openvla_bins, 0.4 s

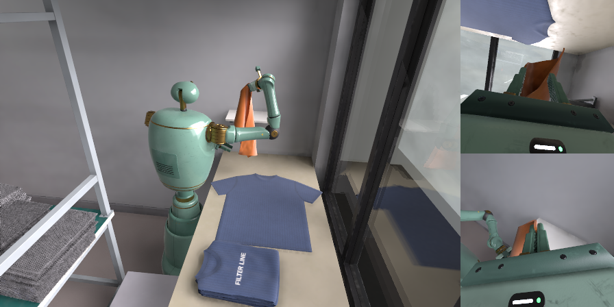R 125 -423 1699, -39 -14 91, 82 -50 27, 3. L -2 -34 1927, 89 45 -2, 25 -45 86, 44. Base. Camera 1877, 1 -88 -47

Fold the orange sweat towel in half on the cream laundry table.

128 128 128 128 128 128 0 147 133 110 128 130 129 92 128 128 128
